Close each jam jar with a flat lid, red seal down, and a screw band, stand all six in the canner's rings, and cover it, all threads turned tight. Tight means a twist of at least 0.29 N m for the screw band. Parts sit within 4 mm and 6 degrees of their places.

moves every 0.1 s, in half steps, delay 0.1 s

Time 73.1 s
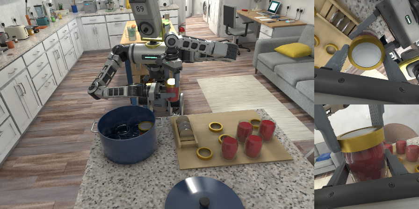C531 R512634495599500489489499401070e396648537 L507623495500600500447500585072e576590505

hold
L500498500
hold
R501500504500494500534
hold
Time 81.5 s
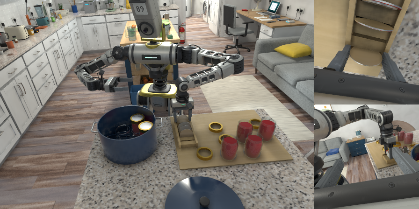C531 R450634524600500491491499400104e361639591 L520676490500600500400500493066e588608511

L500474500
L499486496
L501496490
L500506488
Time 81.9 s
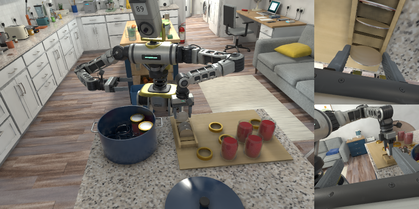C531 R450634524600500491491499400104e361639591 L520672490500600500400500493066e588606511

L501514494
L500512498
L500508500
hold
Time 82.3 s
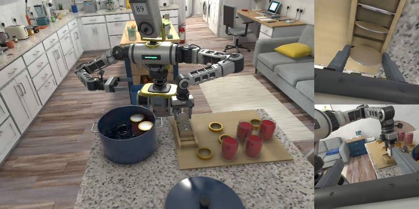C531 R450634524600500491491499400104e361639591 L520673488500600500400500493066e588607511

hold
L502482500
L502456500
L500438500
L500438500500494500500
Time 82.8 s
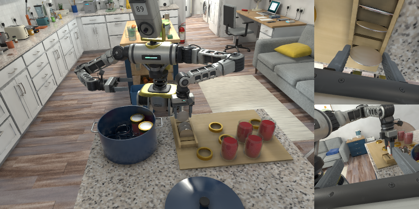C531 R450634524600500491491499400104e361639591 L520668488500600500400500493066e588605511

L506446497500476500500e503472508
L514456496502458500500e508476511
L525466493502448500500
L535474489500440500500
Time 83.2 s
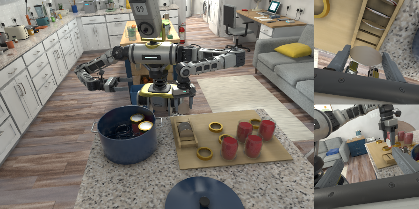C531 R450634524600500491491499400104e361639591 L521656488500600500403500476066e589600513

L547482488500424500500
L558488484500408500500
L572494480500400500500
L580498477500396500500
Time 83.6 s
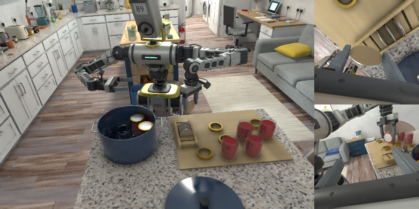C531 R450634524600500491491499400104e361639591 L532652485500600500432500427066e595601519

L584500477500396498500
L584500477500396498500
L582498479500396498500
L582498479500394500500
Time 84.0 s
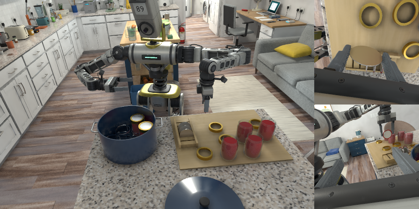C531 R450634524600500491491499400104e361639591 L550651480500600500504500400066e602605529

L582500477500394500500
L582500477500396498500
L582498477500396498500
L582498477500394500500
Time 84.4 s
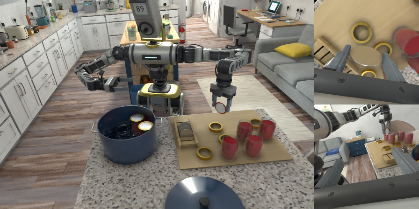C531 R450634524600500491491499400104e361639592 L566651476499600500568501427066e606608536

L584498477500394500500
L586498477500396498500
L586498477500396498500
Re500500500 L586496477500396498500e500492498
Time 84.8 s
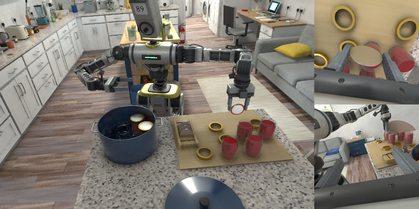C531 R450634524600500491491499400104e361639592 L586651470499600500600501509066e607609538

L584496479500404498500
L578496478498416498500
L558500484500436498500
L537498489500458500500
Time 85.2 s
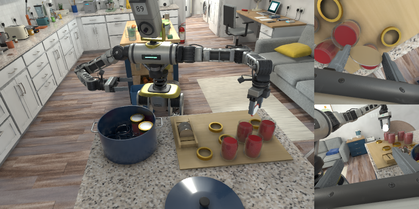C531 R450634524600500491491499400104e361639592 L603650466500600500573500568066e606607537

L519498493500480500500
hold
hold
hold
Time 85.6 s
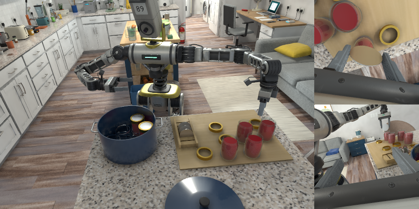C531 R450634524600500491491499400104e361639592 L610650464500600500552500585066e605607535

L496516503
L495530505
L498530502
L504522497
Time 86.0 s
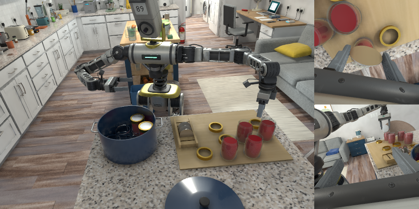C531 R450634524600500491491499400104e361639592 L610653465500600500553500585066e606608536

L511514492
L517508488
L521506487498500498500
L522510487
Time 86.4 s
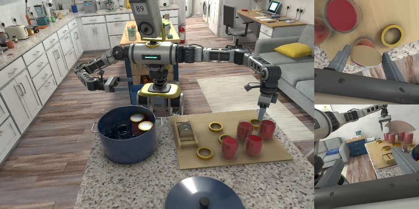C531 R450634524600500491491499400104e361639591 L611656464500600500553500585066e605608535

L522514487
R500500500 L521516487
L519514487
L517512490
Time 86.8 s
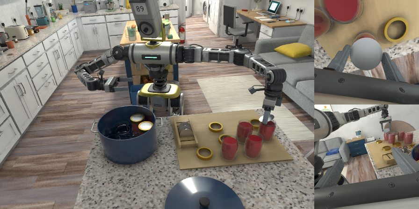C531 R450634524600500491491499400104e361639592 L616659461500600500553500585066e604608532

L509506493
hold
L500500500
hold
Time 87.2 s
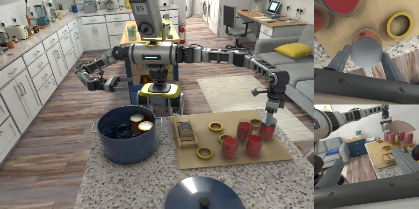C531 R450634524600500491491499400104e361639592 L619661459500600499553500585066e603608530

hold
hold
L498500502502500500522
hold
hold
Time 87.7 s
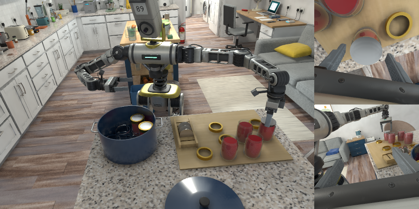C531 R450634524600500491491499400104e361639592 L618661459500600500553500585088e603608530

L500502500
hold
hold
hold
L500490500500492500500
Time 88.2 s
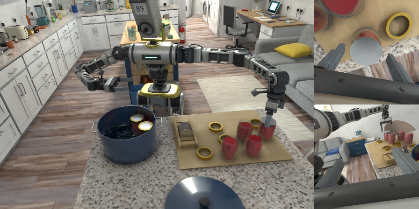C531 R450634524600500491491499400104e361639592 L618661459501600500553500585088e603608530

L500482502500480500503
L499482508500466500500
L498488518498454500500
L498492534498444500500
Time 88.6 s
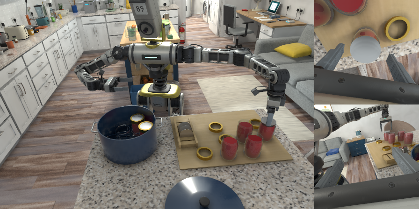C531 R450634524600500491491499400104e361639592 L618658460501600500540500592091e603607530

L498496547500436500500
L498498545500432502500
L497500537500426502500
L497500537502412500500
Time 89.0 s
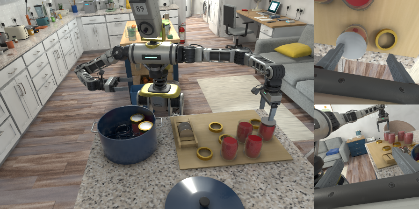C531 R450634524600500491491499400104e361639592 L618657469500600499494501600091e608609540

L498500543502400500500
L498500547500398502500e510516545
Re498494498 L498498547500406502500e510522543
L497498537500426500500
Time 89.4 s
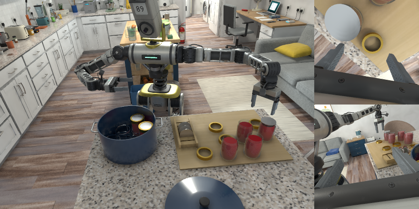C531 R450634524600500491491499400104e361639591 L617657478500600500430500571091e610612549

L497500527500450500500
L500502516502474500500
hold
hold
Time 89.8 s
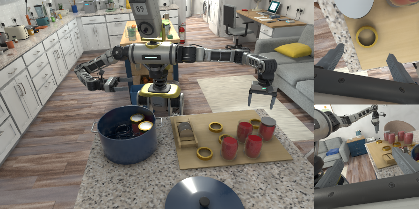C531 R450634524600500491491499400104e360638591 L617657484501600500408501538091e611615555

L498524500
L498550500500502502500
L500576498
L500590498
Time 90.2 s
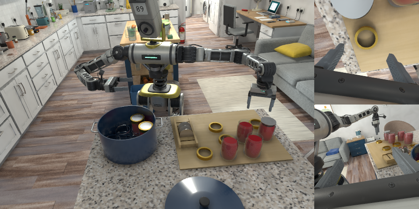C531 R450634524600500491491499400104e360638591 L616660484500600500407500537091e611615555

L498586500
L500570500
L500550500
L500534500
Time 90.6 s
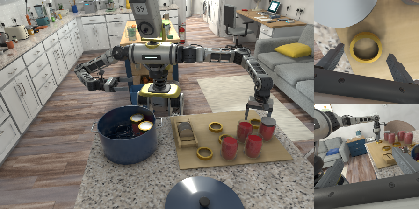C531 R450634524600500491491499400104e360638591 L616680484500600501407499538091e611615555

L500518500
hold
hold
L500498500500500500460
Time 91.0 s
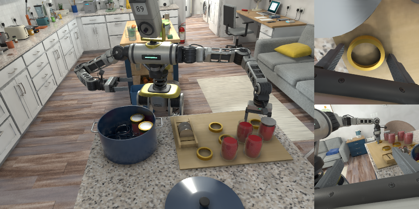C531 R450634524600500491491499400104e360638591 L616685484500600501407500538091e611614554

L500498500500500500460
L500500500500500500460
L500500500498500500490
L500500500500500500490
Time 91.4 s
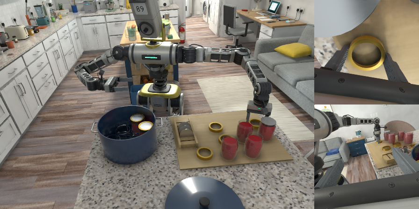C531 R450634524600500491491499400104e360638591 L616685484500600501407500538072e611614554

L500500500500500500490
hold
hold
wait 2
L500474500e499510506
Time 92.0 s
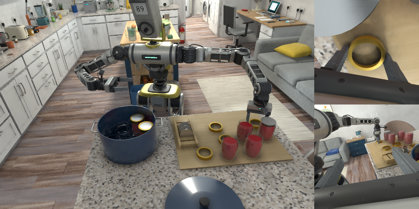C531 R450634524600500491491499400104e360638591 L616685484500600500407500538072e611614554

L500444500
L499412496500496500500
L501390490502492500500
L502392471502490500500
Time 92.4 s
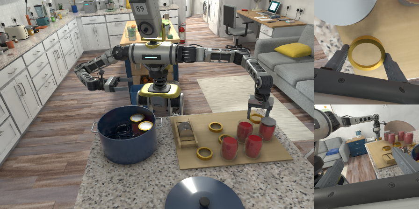C531 R450634524600500491491499400104e360638591 L616673484500600500407500537072e611616556

L504408451502490500500
L504432423500490500500
L506454406500488498500
L505476415500490498500
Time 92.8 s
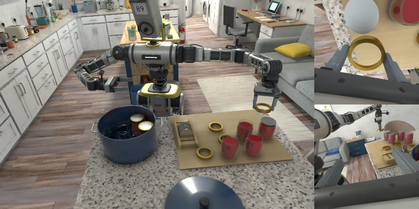C531 R450634524600500491491499400104e360638591 L617653473499600500404499530072e609610543

L504492437
L502500467498498498500
hold
hold
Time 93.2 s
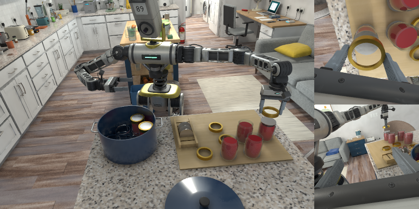C531 R450634524600500491491499400104e360638591 L618650460500600500403499525072e602605529

L502500500
hold
hold
L500524498
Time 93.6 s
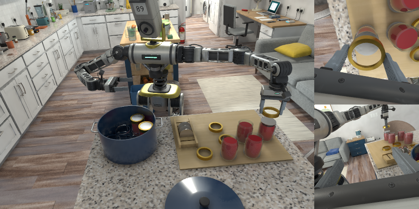C531 R450634524600500491491499400104e360638591 L618650459500600500403500525072e602605529

L499544496
L499546496
L500538498
L500530500
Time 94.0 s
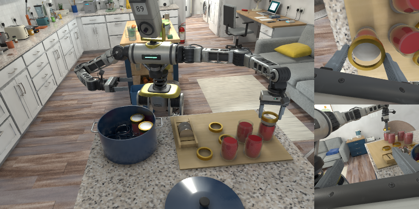C531 R450634524600500491491499400104e360638591 L618657458500600500403500525072e602607529

L500524500
hold
L500504500
hold
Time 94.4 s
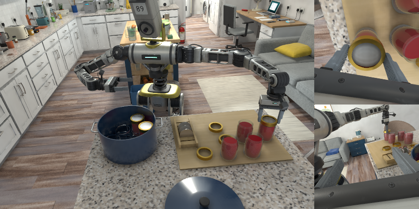C531 R450634524600500491491499400104e360638591 L618662459500600500403500525072e602608529

hold
L500506500500546500500
L500506500500592500500e498492498
L500508500500608500500
L500508500500610500500
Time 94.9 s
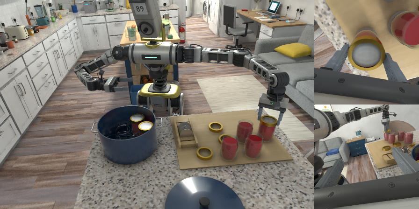C531 R450634524600500491491499400104e360638591 L618662459500600500423500563072e602607529

L500508498500612500500
L500508498500612498500
L502508498500612498500
L502508500500610500500
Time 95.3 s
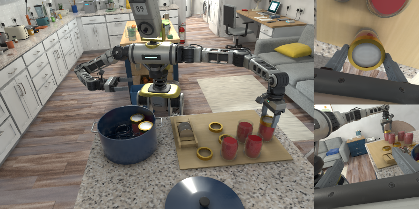C531 R450634524600500491491499400104e360638591 L618662459500600500495500600072e602607529

L502508500500610500500
L502508500500612500500
L502508498500612500500
L502508498500610500500
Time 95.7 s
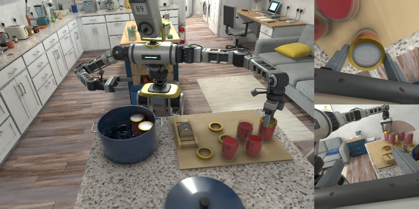C531 R450634524600500491491499400104e360638591 L618662459500600500571500571072e602608529

L502508498500610500500
L502508498500612500500e498496502
L502508498500612500500e500496502
L500508498500612500500e500498502
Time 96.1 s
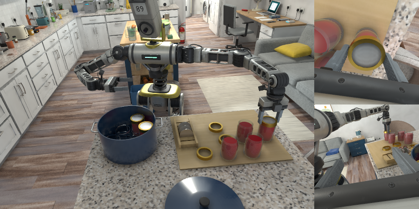C531 R450634524600500491491499400104e360638591 L618662459500600500600500495072e602608529

L500508498500612500500
L500508498500612500500
L500508498500610500500
L500508498500610500500
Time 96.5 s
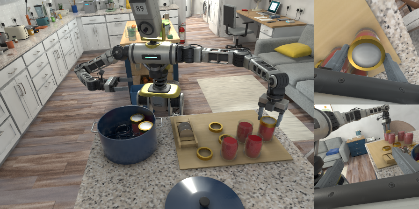C531 R450634524600500491491499400104e360638591 L618663459500600500563500423072e602608529

L500508498500612500500
L500508498500612500500
L500508500500612500500
L500508500500604500500
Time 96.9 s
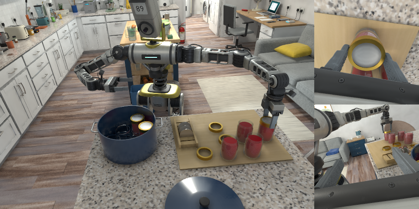C531 R450634524600500491491499400104e360638591 L618663458500600500485500401072e602608529

L500508500500564500500
L500508500500524500500
hold
hold
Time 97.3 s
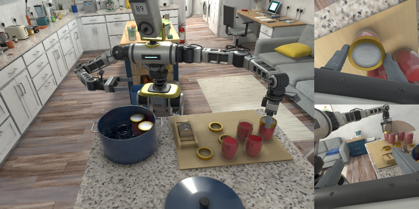C531 R450634524600500491491499400104e360638591 L618663458500600500449500414072e602608529

L500480502
L500450502
L498412498e495474491
L496392501500498500500e490464485
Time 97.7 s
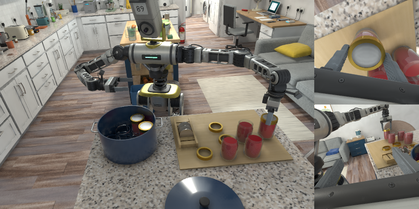C531 R450634524600500491491499400104e360638591 L618656459500600500448500414072e602608529

L488394504500490500500
L477414509500480500500
L452440518498474500500
L425462530498472500500
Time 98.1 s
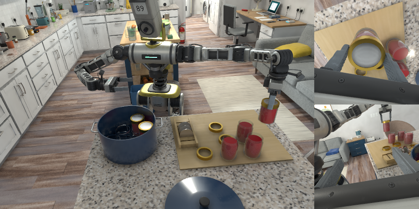C531 R450634524600500491491499400104e360638591 L616638459500600500455500411072e601601527

L402474539500472500500
R504500499 L387480545500472502500
R523500489 L383480548500468502500
R547500478 L383482548502460502500
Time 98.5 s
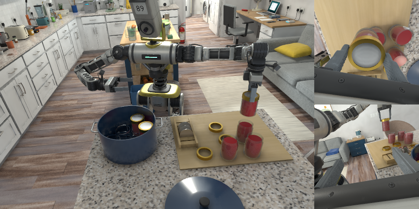C531 R451634524600500491491499400104e360638591 L596631467500600499475499403072e605603534

R578500464 L381482546500454502500
R601500454 L381482546500452502500
R612498449 L379482548500454502500e487480481
R614498447 L379482548502456502500e482472474
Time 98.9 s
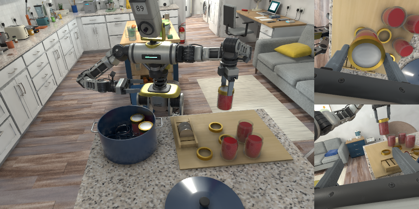C531 R467634516600500492492499400104e367647576 L570628477500600499508499400072e605603534

R614500447 L379480548502458500500e473464463
R614500447500500502500 L381482546500458500500e466460458
R612500449 L389484543500458502500e462458459
R607500452 L398486538500460502500e458458459
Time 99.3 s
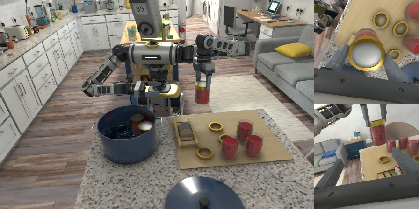C531 R492634505600500492492499400104e382651551 L544624488501600499540499408072e599596526

R584500463 L409488528500470502500e454462460
R557500472 L416490521500478502500e453464462
R528500484 L416492517500480502500e447462463
L415494513500480500500e443464463
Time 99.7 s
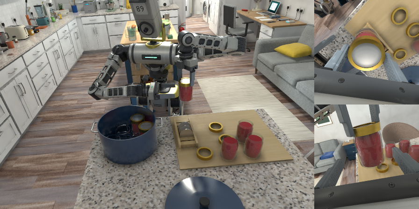C531 R511633497600500493493499400104e396650537 L524622494500600499561499421072e589587518

R498502500502500500500 L426496508500482500500e445470469
L446498503500486502500e459480479
L472498502e476488489
R500500500500500500460 L488496502
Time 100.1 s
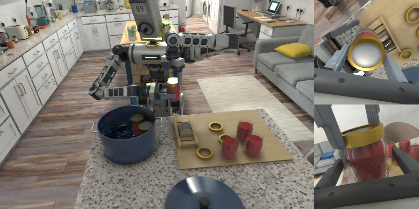C531 R512634496600500493493500400104e397650537 L509622496500600500571499429072e578581511

R500500500500500500460 L496496501
R500500500500500500460
R502500502500500500460
R502500502500500500490
R500500502498500500490
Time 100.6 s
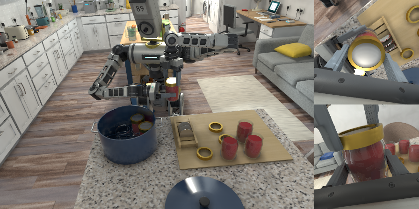C531 R512634496600500492492500400071e397650537 L507622496500600500571500430072e577580510

R500500502498500500490
hold
L500496500500498500500
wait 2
L500498498500542500500
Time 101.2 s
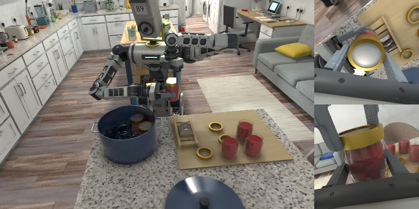C531 R512634496600500492492500400071e397650537 L507622496500600500572500430072e577580510

L500498498500584500500
L500498500500598500500
L498498500500598500500e497510494
L498498500500600500500
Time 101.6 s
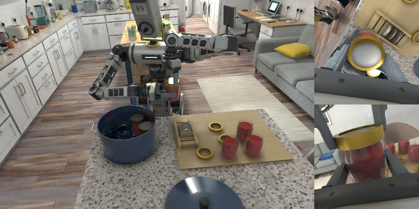C531 R512634496600500492492500400071e397650537 L507622496500600500530500405072e577583509

L498498500500600500500
L500498500500598500500
L500498500500598500500e497514492
L500498500500600500500
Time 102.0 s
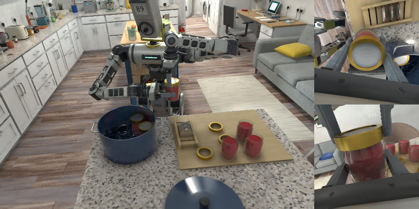C531 R512634496600500492492499400071e397650537 L507622496500600500466500406072e576587507

L498498500500600500500e497508494
L498498500500598500500e502496502
L498498500500598500500
L500498502500598500500e498504498
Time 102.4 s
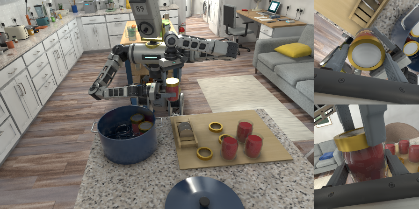C531 R512634496600500492492499400071e397650537 L507623496500600500407500463072e576588506

L500498500500596500500e503494504
L500498500500580500500
L500496502500562500500
L500498500500546500500
